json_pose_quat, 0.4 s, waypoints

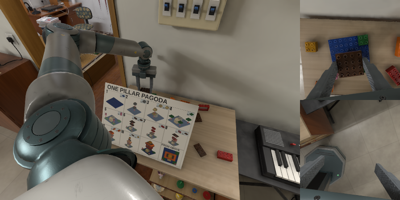R 432 -293 1104, 0 0 -100, 0 -100 0, 128. L 486 616 888, 0 0 -100, 68 -74 0, 63. Base. Head 52 45. Camera 104 66 1475, 43 56 -71, 79 -61 0
{"right": {"position": [0.432, -0.293, 1.104], "rotation": [0.000, 1.000, 0.000, -0.001], "gripper": 0.128}, "left": {"position": [0.486, 0.616, 0.888], "rotation": [0.001, 0.932, 0.362, -0.001], "gripper": 0.063}, "base": [0.000, 0.000, 0.000], "head": [0.916, 0.784]}

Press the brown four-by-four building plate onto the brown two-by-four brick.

{"right": {"rotation": [-0.001, 1.000, 0.000, -0.001]}, "left": {"position": [0.487, 0.615, 0.884], "gripper": 0.053}, "head": [0.915, 0.783]}
